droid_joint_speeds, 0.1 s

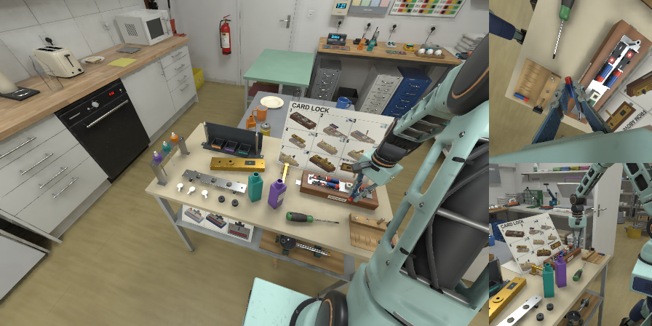R joints 9 29 -7 109 5 43 26, 478 -119 106, -1 0 -100, 71 70 0, 12. Torso joints 405. Base. Camera -4 159 681, 65 20 -73, 30 -95 0

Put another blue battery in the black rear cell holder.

[-0.64, 0.30, -0.27, -0.48, 0.20, 0.23, 1.59, 1.00, 0.000, 0.000, 0.000, 0.00]
